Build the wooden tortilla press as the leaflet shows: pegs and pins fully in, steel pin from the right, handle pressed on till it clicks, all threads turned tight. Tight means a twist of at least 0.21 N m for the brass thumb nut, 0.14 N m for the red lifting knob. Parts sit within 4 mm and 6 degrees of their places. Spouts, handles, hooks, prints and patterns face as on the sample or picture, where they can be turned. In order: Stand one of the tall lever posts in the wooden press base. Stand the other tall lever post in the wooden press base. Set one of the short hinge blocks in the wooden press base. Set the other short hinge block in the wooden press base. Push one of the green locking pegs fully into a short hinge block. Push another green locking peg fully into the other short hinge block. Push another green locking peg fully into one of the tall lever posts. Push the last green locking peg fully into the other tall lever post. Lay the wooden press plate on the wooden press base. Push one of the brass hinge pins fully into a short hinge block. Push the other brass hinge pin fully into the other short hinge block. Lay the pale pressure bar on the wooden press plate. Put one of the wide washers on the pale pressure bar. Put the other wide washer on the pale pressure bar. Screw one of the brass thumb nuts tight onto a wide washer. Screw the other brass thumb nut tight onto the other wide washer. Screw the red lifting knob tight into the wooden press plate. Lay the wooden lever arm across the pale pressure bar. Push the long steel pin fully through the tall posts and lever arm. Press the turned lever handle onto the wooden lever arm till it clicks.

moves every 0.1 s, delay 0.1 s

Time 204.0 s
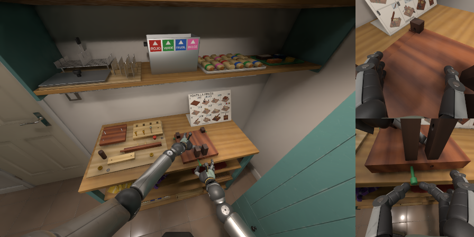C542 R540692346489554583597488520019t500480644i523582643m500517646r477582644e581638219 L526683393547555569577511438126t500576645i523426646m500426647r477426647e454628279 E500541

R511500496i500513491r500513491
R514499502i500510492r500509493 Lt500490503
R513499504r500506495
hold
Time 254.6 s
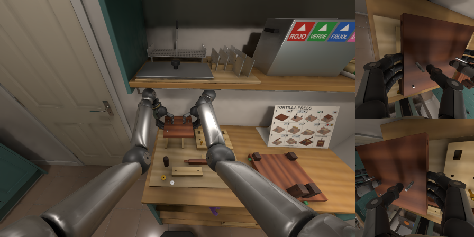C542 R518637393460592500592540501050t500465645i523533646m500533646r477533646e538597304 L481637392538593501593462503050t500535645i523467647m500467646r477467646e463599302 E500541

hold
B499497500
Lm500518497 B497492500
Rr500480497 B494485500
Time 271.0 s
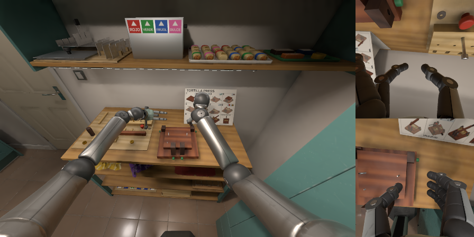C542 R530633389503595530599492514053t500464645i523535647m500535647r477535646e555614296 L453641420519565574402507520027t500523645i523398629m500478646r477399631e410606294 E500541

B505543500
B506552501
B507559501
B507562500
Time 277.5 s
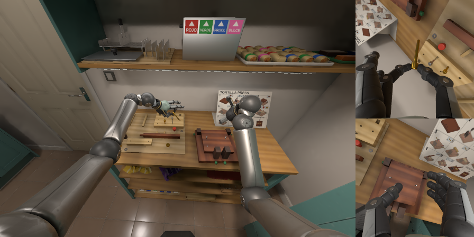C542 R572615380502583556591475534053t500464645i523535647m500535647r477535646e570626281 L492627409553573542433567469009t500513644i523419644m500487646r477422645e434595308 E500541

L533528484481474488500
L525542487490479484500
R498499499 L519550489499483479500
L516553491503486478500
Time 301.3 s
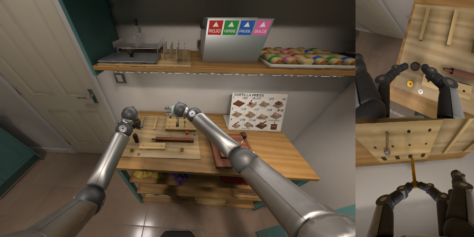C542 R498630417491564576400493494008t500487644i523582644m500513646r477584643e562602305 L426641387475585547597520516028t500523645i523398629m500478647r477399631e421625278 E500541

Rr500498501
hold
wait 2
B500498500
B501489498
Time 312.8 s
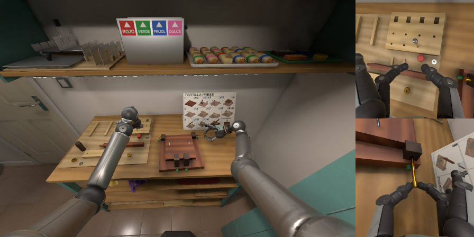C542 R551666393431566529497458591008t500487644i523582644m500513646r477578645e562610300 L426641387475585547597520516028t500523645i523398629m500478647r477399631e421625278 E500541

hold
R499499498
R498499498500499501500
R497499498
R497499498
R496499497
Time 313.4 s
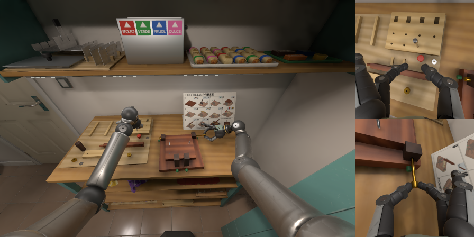C542 R550667393430566528497458591008t500487644i523582644m500513646r477578645e563609300 L426641387475585547597520516028t500523645i523398629m500478647r477399631e421625278 E500541

R495498498
R495498498
R495499498t500523488m500459471
R494499498
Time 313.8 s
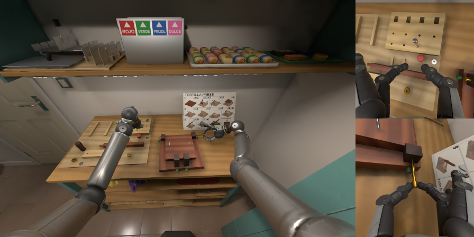C542 R549667393430566528497458591008t500487644i523582644m500513646r477578645e561610300 L426641387475585547597520516028t500523645i523398629m500478647r477399631e421625278 E500541

R493498498
R493498497
hold
hold
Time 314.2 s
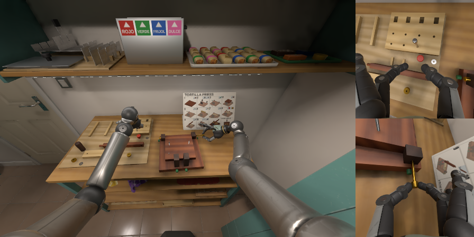C542 R548667393430566528497458591008t500487644i523582644m500513646r477578645e560610299 L426641387475585547597520516028t500523645i523398629m500478647r477399631e420625278 E500541

hold
R494498498500499500500
R492498498
R490498498
R489499497
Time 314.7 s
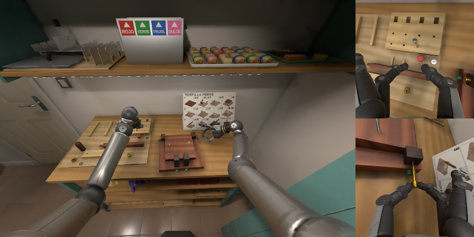C542 R547667393430566528497459591008t500487644i523582644m500513646r477578645e559610299 L426641387475585547597520516028t500523645i523398629m500478647r477399631e420625278 E500541

R489499497
R490499498
R490499498
R490499497
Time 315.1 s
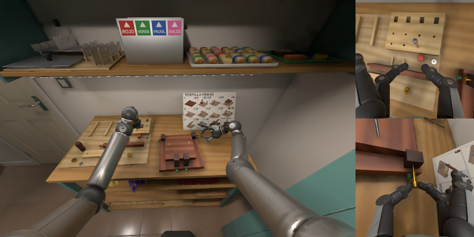C542 R544667393430566528497458591008t500487644i523582644m500513646r477578645e557611299 L426641387475585547597520516028t500523645i523398629m500478647r477399631e420625278 E500541

R489498497
R489498497
R489499497
R490499497
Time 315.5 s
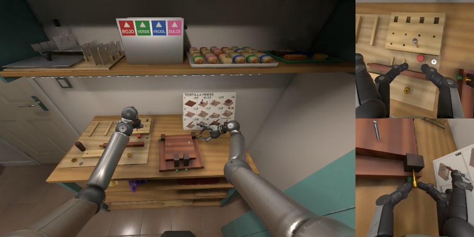C542 R542667392431566528497459591008t500487644i523582644m500513646r477578645e555611298 L426641387475585547597520516028t500523645i523398629m500478647r477399631e420625278 E500541

R489499497
R489499497
R489499497
R489498497
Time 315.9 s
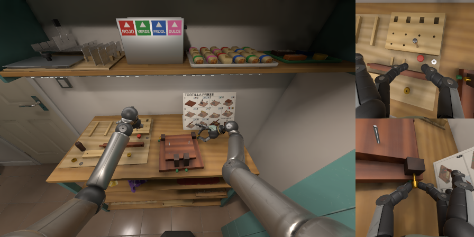C542 R539667392430566528497459591008t500487644i523582644m500513646r477578645e554612298 L426641387475585547597520516028t500523645i523398629m500478647r477399631e420625278 E500541

R491498497
hold
R495499498
hold
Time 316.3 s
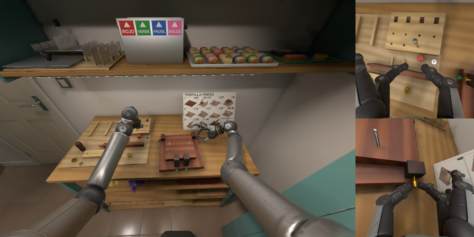C542 R538667392430566528497459591008t500487644i523582644m500513646r477578645e552612297 L426641387475585547597520516028t500523645i523398629m500478647r477399631e420625278 E500541

hold
R500498498500500500500
hold
hold
hold
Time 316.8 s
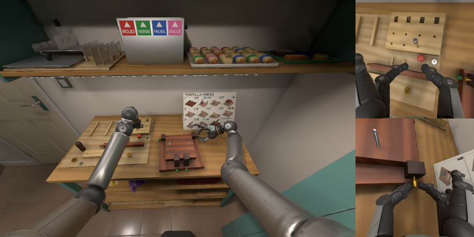C542 R538667392431566528497459591008t500487644i523582644m500513646r477578645e553612297 L426641387475585547597520516028t500523645i523398629m500478647r477399631e421625278 E500541

R500498498
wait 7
Rt500519491m500465478
R499499498t500507497m500485494
R498499498t500499500m500500501
Rm500501500
hold
Rt500499500m500500499
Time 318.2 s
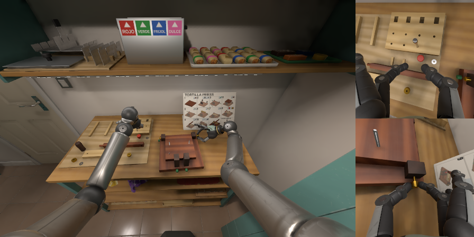C542 R538667392431566528497459591013t500485644i523582644m500515647r477578645e552612298 L426641387475585547597520516028t500523645i523398629m500478647r477399631e420625278 E500541

Rt500498500m500501499
Rt500496500m500502499
hold
Rt500496500m500501500
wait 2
R501499498
Rt500497501
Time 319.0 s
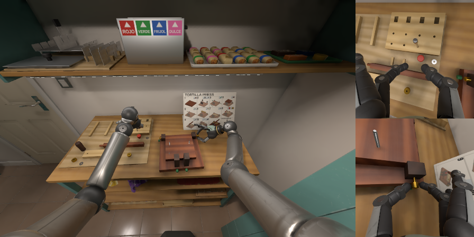C542 R538667392430566528497459591018t500482643i523582644m500518646r477578645e553612298 L426641387475585547597520516028t500523645i523398629m500478647r477399631e421625278 E500541

R502499498
R504499499
R507498499
R512498500t500500501i500505497r500506497
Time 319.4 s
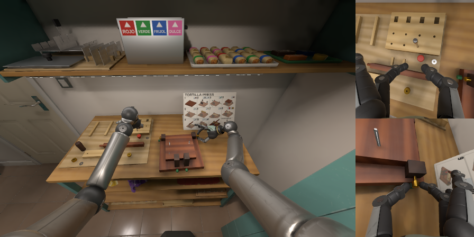C542 R539667392430566528497459591019t500480644i523582644m500518646r477578645e553612298 L426641387475585547597520516028t500523645i523398629m500478647r477399631e421625278 E500541

R514498500i500511493m500501501r500515492
R511496504i500515490r500517490
R506492508i500514490r500515490
R502490510t500499500i500510492r500511492
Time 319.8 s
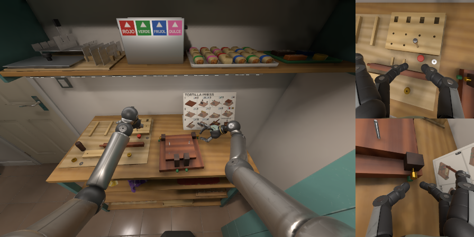C542 R543666393430566528497459591021t500480645i523591638m500519647r477590639e557610299 L426641387475585547597520516028t500523645i523398629m500478647r477399631e421625278 E500541

R500490510i500506495r500507494
R499494505i500504497r500504496
hold
Rr500504496
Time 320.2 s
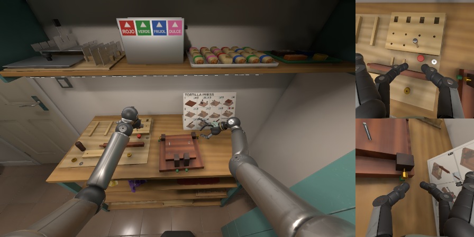C542 R544663397430566528497459591021t500479645i523602630m500519647r477599632e561607302 L426641387475585547597520516028t500523645i523398629m500478647r477399631e421625278 E500541

Rr500504496
Ri500501499
hold
R499498499i500502498
hold
R499498499r500504496
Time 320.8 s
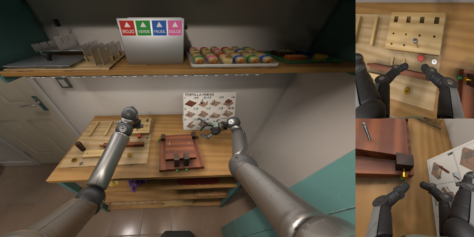C542 R544663398430566528497459591022t500479645i523601631m500519647r477598633e560607302 L426641387475585547597520516028t500523645i523398629m500478647r477399631e421625278 E500541

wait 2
Rr500506494
R498499497
R496499497
R494499497r500504496
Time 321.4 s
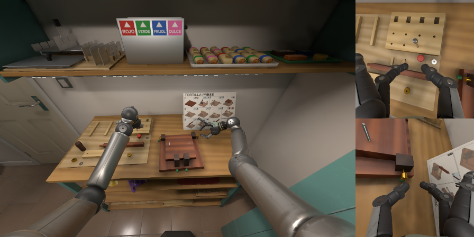C542 R543663397430566528497459591022t500479645i523601631m500519647r477599632e560607302 L426641387475585547597520516028t500523645i523398629m500478647r477399631e421625278 E500541

R494498498
R494499498
R493499498
R492499497
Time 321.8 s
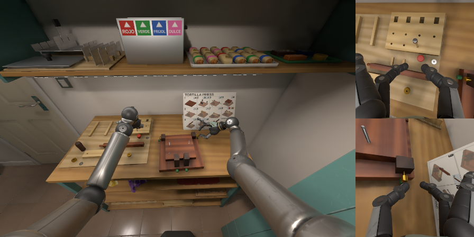C542 R541663397431567528497459591021t500480644i523601631m500519647r477598633e558608301 L426641387475585547597520516028t500523645i523398629m500478647r477399631e420625278 E500541

R490499497r500504496
R490499498t500499501
R490499498
R490499497
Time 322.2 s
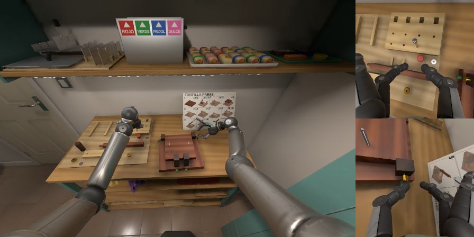C542 R539663397431567528497459591021t500480644i523601631m500519647r477598633e557608301 L426641387475585547597520516028t500523645i523398629m500478647r477399631e420625278 E500541

R490499497t500499501r500504496
R491499497
hold
hold
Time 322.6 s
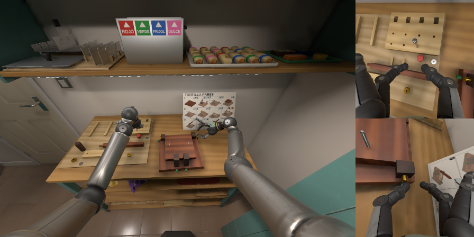C542 R538663397431567528497459591021t500480644i523601631m500519647r477598633e555609300 L426640387475585547597520516028t500523645i523398629m500478647r477399631e420625278 E500541

Rt500498502r500504496
Rt500497502r500506494
Lt500506502i500503502m500494501r500501500
Lt500523505i500511508m500478504r500509506
Rr500504496 Lt500540503i500521514m500462503r500519512
Rt500497501 Lt500546498i500524514m500461499r500517510
Lm500468496
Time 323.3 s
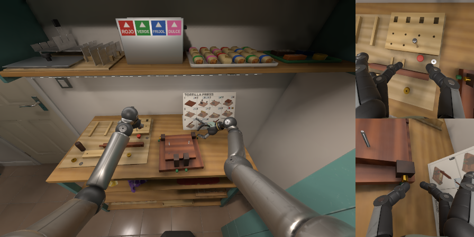C542 R538663397431567528496458591021t500480645i523601631m500519647r477599632e555609300 L426640387475585547597520516065t500541650i523408637m500458651r477411640e420625278 E500541

R491499498t500496501 Lt500520495r500502500
Lt500509497r500498498
Rr500504496 Lm500497499
Lt500501499i500502500m500500499r500502498
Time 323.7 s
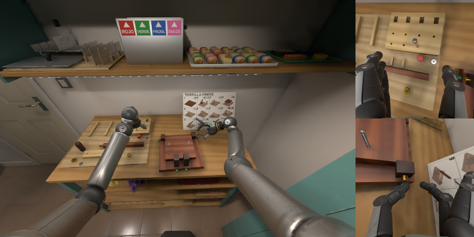C542 R538663397431567528496458591021t500480645i523601631m500519647r477598633e555609300 L426641387475585547597520516126t500573646i523425646m500427647r477426648e420625278 E500541

R494499497 L492499496498503501500t500496499i500506500m500504499r500505498
R498497497t500496501m500501500 L484500493495507503500t500493500i500508500m500507500r500508498
R504490498t500493501m500503500r500504496 L472500488491513506500t500491500i500510500m500509500r500508498
R509482498499501500500 L462499483488519508500t500490500i500510500m500510500r500509499
